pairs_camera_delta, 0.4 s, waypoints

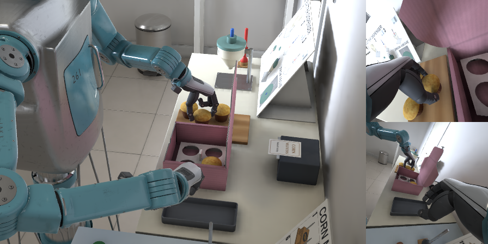R -1 163 1136, -4 58 82, 62 -62 47, 25, tips 15 26 125, 21 67 125, 4 67 126. L 62 -22 1561, 3 86 51, -94 21 -28, 34, tips 15 -11 124, 15 -77 125, 6 -44 70. Base. Camera 1785, 0 -81 -58

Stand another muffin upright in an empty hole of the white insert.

R: position x=+0 y=+0 z=+0 grip=+1 thumb thumb_x=+0 thumb_y=-1 thumb_z=+0 index index_x=+0 index_y=+0 index_z=+0 middle middle_x=+0 middle_y=+0 middle_z=+0 | L: position x=-16 y=-24 z=-76 rotation rx=-0.1 ry=-1.3 rz=-0.4 grip=-16 thumb thumb_x=+0 thumb_y=-5 thumb_z=+0 index index_x=+0 index_y=+5 index_z=+0 middle middle_x=+0 middle_y=+0 middle_z=-3 | base forward=+0 left=+0 turn_left=+0.0
